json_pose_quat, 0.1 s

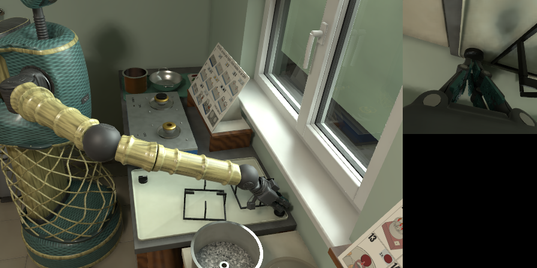R 1115 -255 53, 64 31 -70, -44 90 0, 6. Base. Camera 982 -1243 1006, -16 81 -57, 97 23 5
{"arm": {"position": [1.115, -0.255, 0.053], "rotation": [0.377, -0.206, 0.899, 0.087], "gripper": 0.006}, "base": [0.000, 0.000, 0.000]}

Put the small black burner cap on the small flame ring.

{"arm": {"position": [1.116, -0.254, 0.050], "rotation": [0.377, -0.206, 0.899, 0.086], "gripper": 0.008}}
